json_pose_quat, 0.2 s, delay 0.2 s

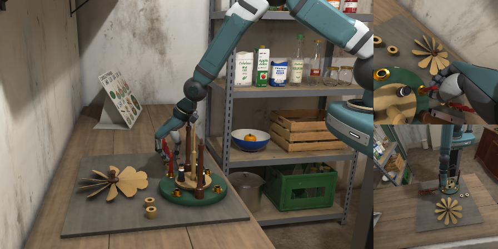R 597 -160 106, -19 -4 -98, 97 -17 -18, 9, tips 16 35 124, 24 58 125, 7 60 125. Camera 608 848 521, -6 -96 -29, -100 5 2
{"arm": {"position": [0.597, -0.160, 0.106], "rotation": [0.044, -0.760, -0.643, 0.086], "gripper": 0.009, "thumb": [0.016, 0.035, 0.124], "index": [0.024, 0.058, 0.125], "middle": [0.007, 0.060, 0.125]}}

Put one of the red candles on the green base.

{"arm": {"position": [0.597, -0.160, 0.103], "rotation": [0.044, -0.761, -0.642, 0.086], "gripper": 0.000, "thumb": [0.017, 0.041, 0.123], "index": [0.023, 0.055, 0.125], "middle": [0.006, 0.056, 0.124]}}
